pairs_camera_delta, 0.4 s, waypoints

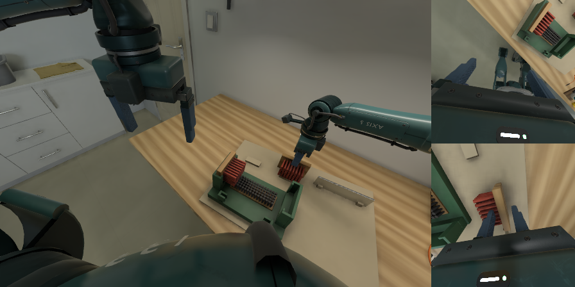R 293 55 575, 0 71 70, 55 -59 60, 36. L -104 -27 294, 0 72 70, 97 17 -18, 110. Base. Camera 1323, 0 -72 -70

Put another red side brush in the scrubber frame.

R: position x=+0 y=+0 z=+0 rotation rx=+0.0 ry=+0.0 rz=-0.1 grip=-36 | base forward=+0 left=+0 turn_left=+0.0
